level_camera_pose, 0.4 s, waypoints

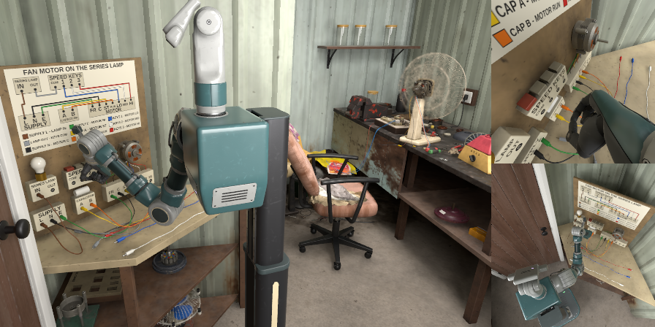R -586 518 1185, -61 79 -1, 40 32 86, 0, tips 18 40 106, 19 51 108, 7 44 68, -10 41 61, -21 40 55. Base. Camera 1520, 0 35 94, 100 0 0
R353629546439579499540532586000t500500500i500500500m500500500r500500500l500500500 B500500500

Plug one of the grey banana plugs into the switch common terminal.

R354641542442581505515505599012t500488500i498514500m499500505r500499504l500500503
